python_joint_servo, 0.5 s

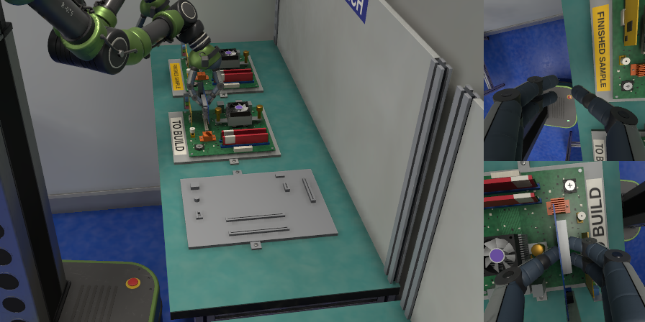R joints -65 33 56 140 83 52, 389 238 91, -1 -35 -94, -99 -15 7, 6, tips 0 -12 144, 12 11 146, -12 11 146. L joints 70 -13 127 28 -99 111, 208 507 144, -16 11 -98, 98 -7 -17, 17, tips 0 18 145, 12 -16 147, -12 -16 146. Torso joints 712. Base. Camera 502 -1214 920, 0 81 -58, 100 2 2
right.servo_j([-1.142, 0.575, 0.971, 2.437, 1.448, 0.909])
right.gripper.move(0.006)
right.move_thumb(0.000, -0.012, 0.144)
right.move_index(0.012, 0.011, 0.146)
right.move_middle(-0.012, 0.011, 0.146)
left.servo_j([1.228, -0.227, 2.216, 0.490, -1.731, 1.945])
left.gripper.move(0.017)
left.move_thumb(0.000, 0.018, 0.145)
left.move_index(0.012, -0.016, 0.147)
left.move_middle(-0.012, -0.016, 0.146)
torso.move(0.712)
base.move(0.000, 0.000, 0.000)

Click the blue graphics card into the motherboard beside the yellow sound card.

right.servo_j([-1.145, 0.584, 0.927, 2.438, 1.421, 0.937])
right.gripper.move(0.000)
right.move_thumb(0.000, 0.014, 0.130)
right.move_index(0.012, -0.011, 0.135)
right.move_middle(-0.012, -0.012, 0.134)
left.move_thumb(0.000, 0.017, 0.145)
left.move_index(0.012, -0.017, 0.147)
